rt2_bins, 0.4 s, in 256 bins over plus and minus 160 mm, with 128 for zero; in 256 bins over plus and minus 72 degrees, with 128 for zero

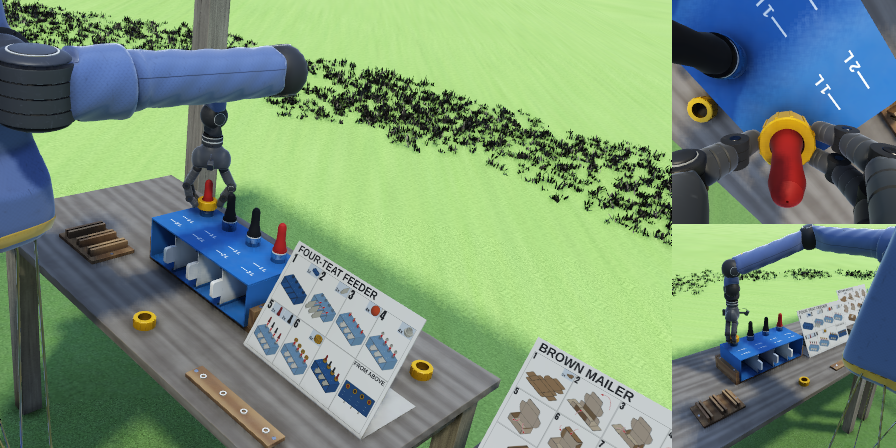R 823 6 193, 1 0 -100, -59 80 -1, 48, tips 0 -34 176, 15 37 178, -15 35 178. Base. Camera -665 -1280 1093, 79 45 -43, 55 -83 14

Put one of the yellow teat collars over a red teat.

0 126 127 127 128 128 53 201 128 128 128 128 129 129 128 129 129 128 128 128
